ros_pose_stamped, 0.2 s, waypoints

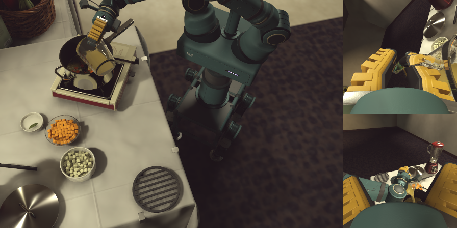R 278 -414 1461, 91 40 -7, 40 -90 15, 87. L 555 -331 1243, 98 13 -17, -12 -32 -94, 10. Camera 1159 240 2091, -48 -21 -85, -47 88 5
right_pose: {position: {x: 0.2783, y: -0.4143, z: 1.4614}, orientation: {x: -0.702, y: -0.204, z: -0.676, w: 0.087}}
right_gripper: {position: 0.0870}
left_pose: {position: {x: 0.5547, y: -0.3313, z: 1.2425}, orientation: {x: -0.647, y: 0.411, z: -0.490, w: 0.415}}
left_gripper: {position: 0.0101}

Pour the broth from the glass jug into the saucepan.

right_pose: {position: {x: 0.2777, y: -0.4140, z: 1.4615}, orientation: {x: -0.702, y: -0.204, z: -0.676, w: 0.087}}
left_pose: {position: {x: 0.5499, y: -0.3406, z: 1.2467}, orientation: {x: -0.620, y: 0.423, z: -0.484, w: 0.449}}
left_gripper: {position: 0.0042}
